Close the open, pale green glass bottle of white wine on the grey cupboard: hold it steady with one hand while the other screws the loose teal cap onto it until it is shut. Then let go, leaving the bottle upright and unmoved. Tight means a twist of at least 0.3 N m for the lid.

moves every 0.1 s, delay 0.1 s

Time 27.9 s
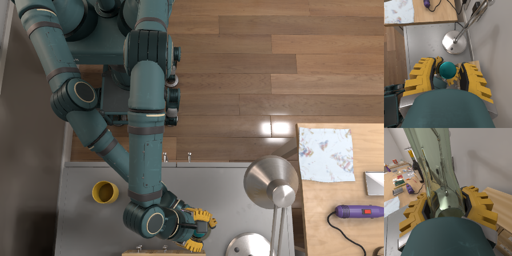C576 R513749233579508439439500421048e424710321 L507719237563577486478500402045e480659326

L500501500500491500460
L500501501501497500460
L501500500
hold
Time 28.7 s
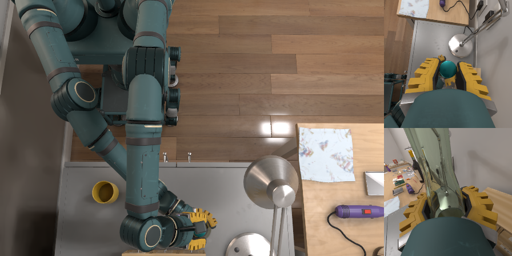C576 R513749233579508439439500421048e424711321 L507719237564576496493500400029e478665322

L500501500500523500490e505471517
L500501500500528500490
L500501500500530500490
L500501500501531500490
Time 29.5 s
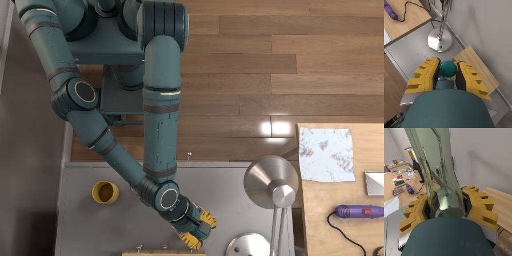C576 R513749233579508439439500421048e424711321 L507719237541576450422500437028e492643338

L500502499500530500500
L500502499500530500500
L500502499500530500500
L500503499500530500500
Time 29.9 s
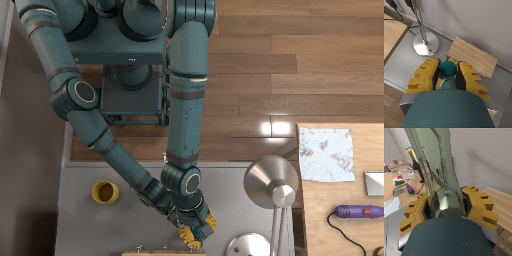C576 R513749233579508439439501421048e424711321 L507719237515577437403501478028e507643344

L500503499500530500500
L500502498500529500500
L500502498500527500500
L500502498500523500500
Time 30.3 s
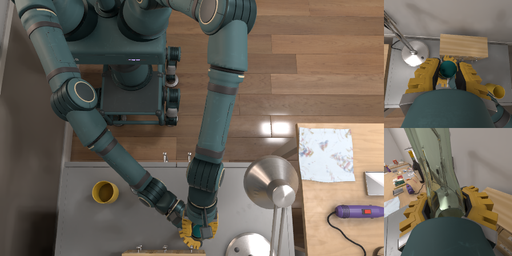C576 R513749233579508439439501421048e424711321 L507719238491577436401501515028e523650346

L500502499500518500500
L500501499500512500523
L500501499500506501500
hold
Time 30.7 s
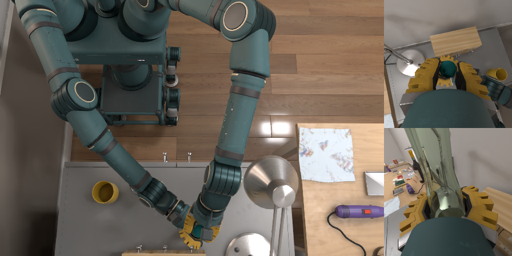C576 R513749233579508439439500421048e424711321 L507719237474577441409501542029e534661347

L500501500500500500500
hold
L500500500
L500500499500497500500
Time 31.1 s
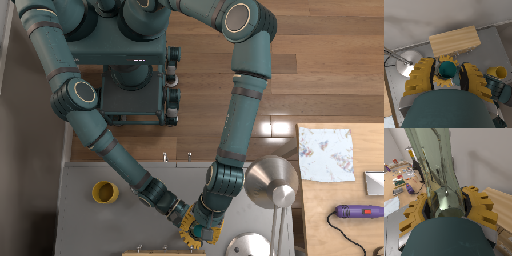C576 R513749233579508439439500421048e424711321 L507719237473576441410501543046e534661347

L499501499500490500500
L498501500500482500500
L499500500500475500500
L500500500500471500500e452466493
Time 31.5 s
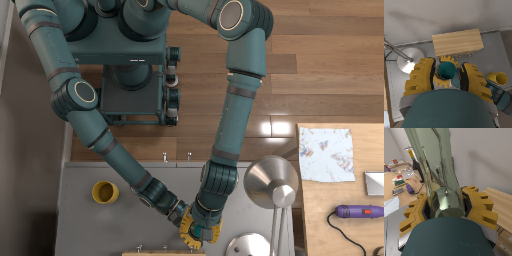C576 R513749233579508439439500421048e424711321 L507720237482576438404501529046e529656347

L500499500500469500500
L500498500500469500500
L501499500500466500500
L501500500501464500500
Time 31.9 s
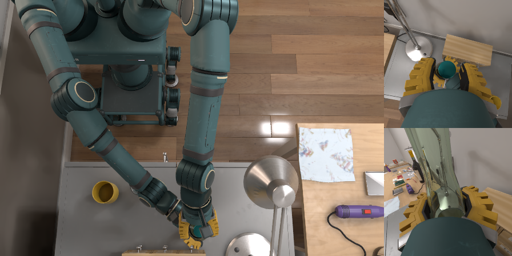C576 R513749233579508439439500421048e424711321 L507719237513576437402500480046e503642342

L500500499500462500500
L500500499500462499500
L500500500500462499500
L500501500500461500500
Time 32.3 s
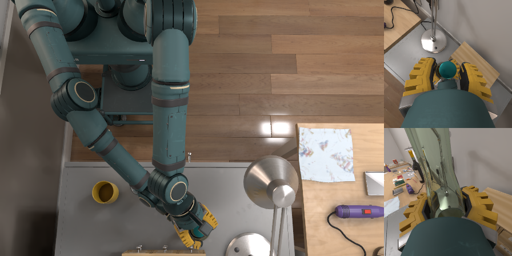C576 R513749233579508439439500421048e424711321 L507719237541576450422500437046e490644337

L500501500501462500500
L499502500501462500500
L499502500500467500500
L500501500500475500500
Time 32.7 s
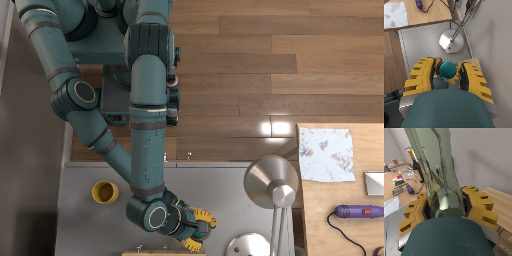C576 R513749233579508439439500421048e424711321 L507719237562577484474500403046e479659325

L500500501501484500460
L500501501501493500460
L500501500500499500460
hold
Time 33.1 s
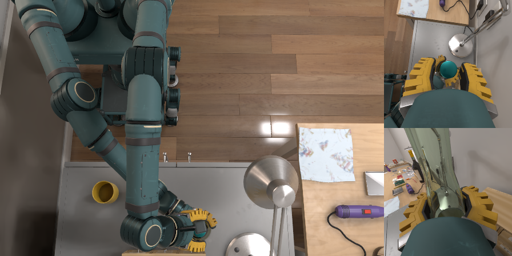C576 R513749233579508439439500421048e424711321 L507719237564577497494500400046e478665322

hold
L500500500500500500469
hold
hold
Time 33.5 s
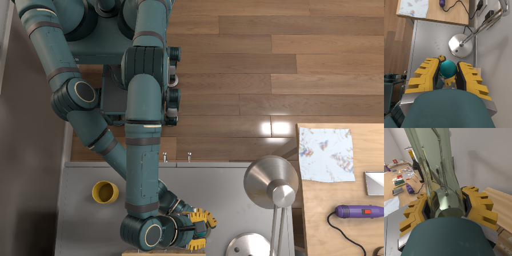C576 R513749233579508439439500421048e424711321 L507719237564577496494500400028e478665322

L501501499500503500500e496496502
L500502500500509499500e497487507
L500501500500517499500
L500501500500524500500
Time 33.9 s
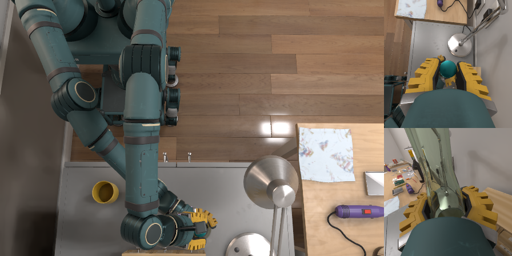C576 R513749233579508439439500421048e424711321 L507719237564576491485500401028e478660325

L501501500500528500500
L500501500500529500500
L500501500500529500500
L500501499500529500500
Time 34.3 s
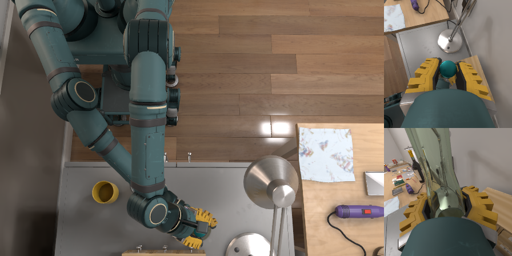C576 R513749233579508439439500421049e424711321 L507719237555576466447501415028e483648333

L500501499500530500500
L500501499500530500500
L500501499500529500500
L500500499500528499500
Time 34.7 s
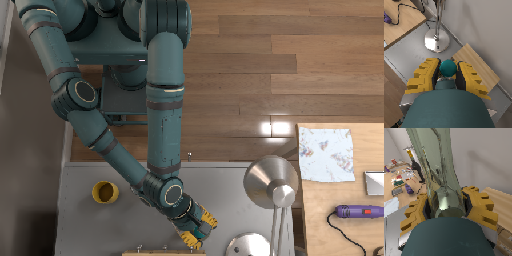C576 R513749233578508438438500421049e424711321 L507719237536576447417500444029e493643339

L500500500500523499500
L499500499500517500500
L499500499500512500500
hold
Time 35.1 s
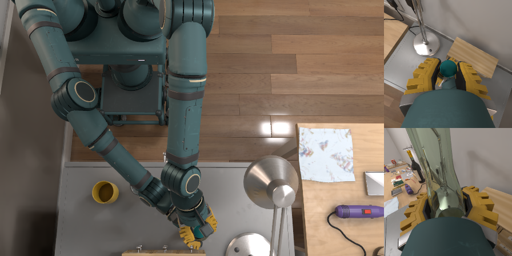C576 R513749233578508438438501422050e424711321 L507719237520576439405500470029e502643342

hold
hold
hold
hold
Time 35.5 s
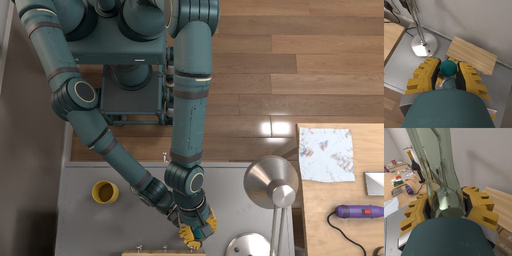C576 R513749233578508438438501422050e424711321 L507719237519576438404501472029e502643342

hold
L499501499
hold
hold
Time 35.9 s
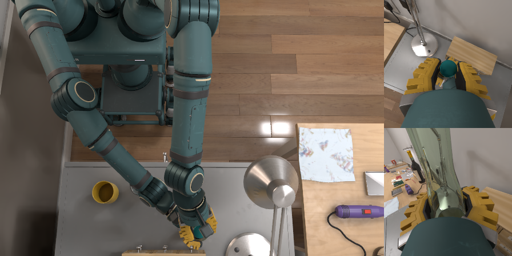C576 R513749233578508438438501422050e424711321 L507719237519576438404501472029e502643342

L499501499500505500500
L499501499500509500500
L500501500500513500500
L500501500500516500500
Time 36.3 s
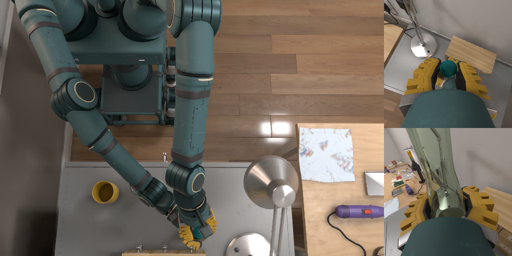C576 R512749233578508438438501422050e424711321 L507719237516577438403501477029e504643342

L500501499500517500500
L500501499500517500500
L500501499499516500500
L499501499499515500500
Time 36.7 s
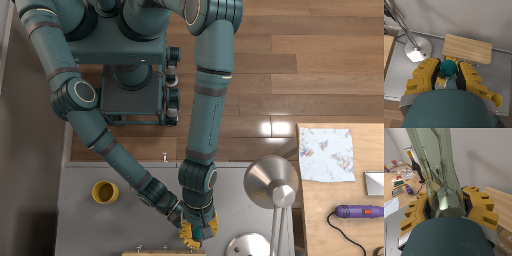C576 R513749233578509438438501421050e424711321 L507719237500577436400501501030e517647345

L499501499500512500500
L499501499500508500500
L499501500500505500500
hold
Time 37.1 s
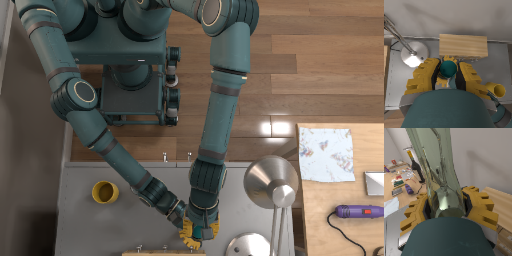C576 R513749233578509438438501422049e424711321 L507719237492577436401501514028e522650346

hold
R501500501499498500527 L499501499500502500528
hold
hold
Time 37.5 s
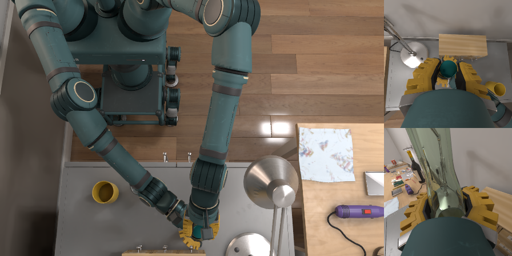C576 R512749233578508438438501422049e424711321 L507719237491577436401501515028e522651346

hold
hold
hold
R498499502 L501498501
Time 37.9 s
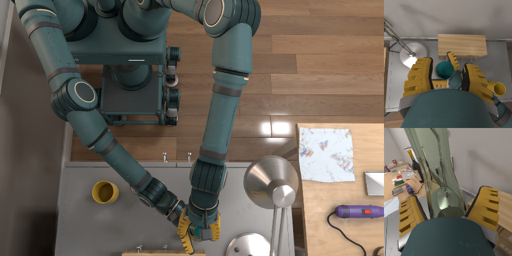C576 R513749233579508439439500421087e424711321 L507720237490577437401501516054e523651346

R491499507 L501491505
R483498512 L501482511
R473496520 L500475521
R465496526e464460491 L499472530
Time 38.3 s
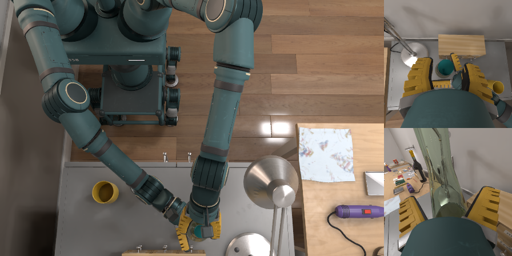C576 R508749237579508439439500421088e415701318 L507714240490577436401501516054e523646352

R461496529 L496474538
R462496529 L494480542500500500500
R468497524 L493486536
R476498517 L495490526
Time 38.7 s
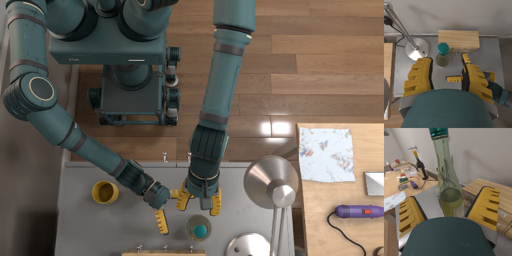C576 R493747248579508439439500421088e403689316 L506705255490576436401501516054e523637364

R487499509 L498495514
hold
L500501500
hold
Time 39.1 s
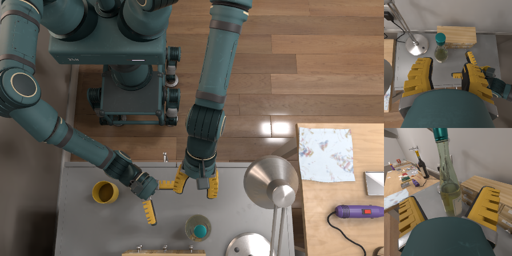C576 R487746253579508439439500421088e398684317 L505702262490576436401501516054e521632370

hold
hold
hold
hold
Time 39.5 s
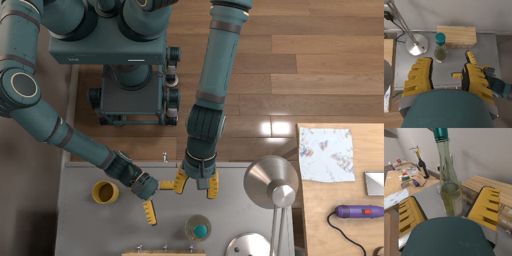C576 R487746253579508439439500421088e398684317 L504702262490576436401501516054e522632370

hold
hold
hold
hold
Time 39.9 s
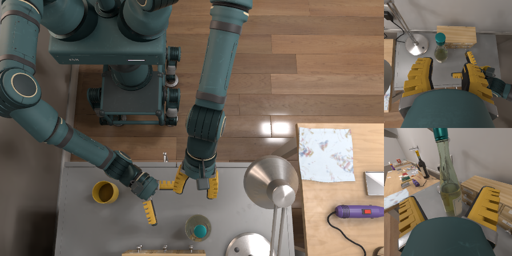C576 R487746253579508439439500421088e398684317 L505702262490576436401501516054e522632370

hold
hold
hold
hold
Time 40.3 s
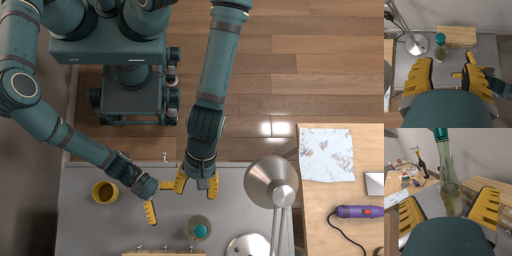C576 R487747253579508439439500421088e398684317 L504702262490576436401501516054e522632370

done
